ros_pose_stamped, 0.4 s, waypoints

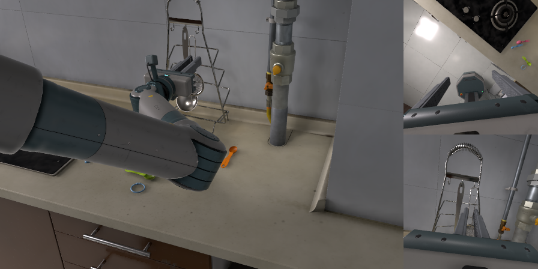R 642 -793 261, 67 -75 4, -75 -67 2, 16. L 611 -88 420, 0 0 -100, 0 -100 0, 128. Camera -503 -360 751, 80 -31 -51, -38 -92 -4
right_pose: {position: {x: 0.6416, y: -0.7931, z: 0.2607}, orientation: {x: 0.636, y: -0.278, z: 0.654, w: 0.300}}
right_gripper: {position: 0.0162}
left_pose: {position: {x: 0.6107, y: -0.0876, z: 0.4199}, orientation: {x: -1.000, y: -0.001, z: 0.001, w: 0.001}}
left_gripper: {position: 0.1280}

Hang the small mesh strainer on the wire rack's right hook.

right_pose: {position: {x: 0.6588, y: -0.8145, z: 0.2780}, orientation: {x: 0.639, y: -0.272, z: 0.651, w: 0.306}}
right_gripper: {position: 0.0129}
left_pose: {position: {x: 0.6102, y: -0.0877, z: 0.4201}, orientation: {x: -1.000, y: -0.001, z: 0.000, w: 0.000}}
